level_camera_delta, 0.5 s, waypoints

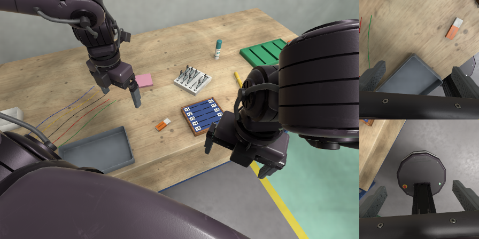R 119 371 152, 0 100 0, 89 0 -46, 110. L -176 406 368, 0 100 0, 89 0 -46, 110. Camera 578, 0 82 57, 100 0 0

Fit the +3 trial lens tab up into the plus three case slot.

R500540500500500500500 L500541500500500500500
